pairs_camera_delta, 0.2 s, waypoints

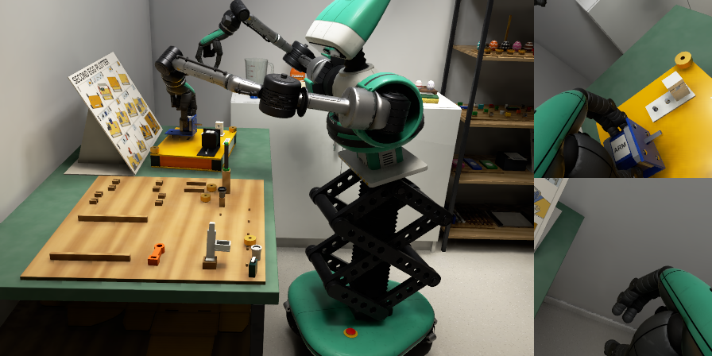R -205 -401 1814, -3 93 38, -98 -10 16, 26, tips 15 26 124, 24 68 125, 7 67 125, -10 40 66, -22 39 59. L -240 -173 1527, -2 93 38, -12 37 -92, 36, tips 15 -21 124, 24 -72 126, 6 -72 125, -10 -43 56, -22 -42 51. Base. Camera 1378, 3 -92 -38

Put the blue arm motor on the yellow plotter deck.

R: position x=+0 y=+0 z=+0 thumb thumb_x=+0 thumb_y=+0 thumb_z=+0 ring ring_x=+0 ring_y=+0 ring_z=+0 little little_x=+0 little_y=+0 little_z=+0 | L: position x=+1 y=+2 z=+0 rotation rx=+0.0 ry=-0.9 rz=-0.4 grip=-15 thumb thumb_x=+4 thumb_y=-35 thumb_z=-13 index index_x=-2 index_y=+19 index_z=-5 middle middle_x=-1 middle_y=+18 middle_z=-7 ring ring_x=+0 ring_y=+0 ring_z=+0 little little_x=+0 little_y=+0 little_z=+0
